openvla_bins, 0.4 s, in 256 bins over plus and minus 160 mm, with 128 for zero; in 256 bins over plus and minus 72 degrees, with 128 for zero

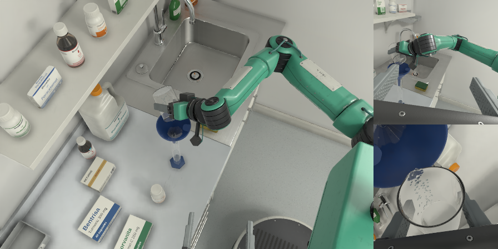R -62 -64 1025, -68 -16 71, -73 21 -65, 70. L 69 206 667, 14 -78 61, 99 13 -6, 110. Camera 1241, -2 -48 -87

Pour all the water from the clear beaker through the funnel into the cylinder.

121 119 145 90 144 120 146 128 128 128 128 128 128 255
